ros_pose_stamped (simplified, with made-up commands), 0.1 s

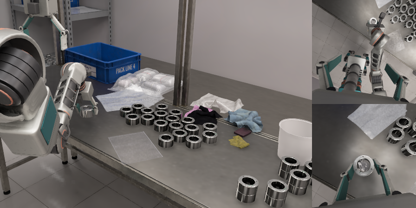R 703 -88 64, 51 10 -85, 20 -98 0, 66. L 492 -55 401, 1 0 -100, 0 -100 0, 144. Camera -500 -798 712, 87 28 -41, 31 -95 3
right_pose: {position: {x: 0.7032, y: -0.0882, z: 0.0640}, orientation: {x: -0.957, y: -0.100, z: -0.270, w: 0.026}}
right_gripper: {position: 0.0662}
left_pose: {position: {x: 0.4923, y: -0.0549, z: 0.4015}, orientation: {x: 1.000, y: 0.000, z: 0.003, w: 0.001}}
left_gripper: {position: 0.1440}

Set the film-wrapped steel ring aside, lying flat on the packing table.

right_pose: {position: {x: 0.7166, y: -0.0479, z: 0.0521}, orientation: {x: -0.951, y: -0.145, z: -0.272, w: 0.040}}
right_gripper: {position: 0.0500}
left_pose: {position: {x: 0.4919, y: -0.0549, z: 0.4016}, orientation: {x: 1.000, y: 0.000, z: 0.003, w: 0.001}}
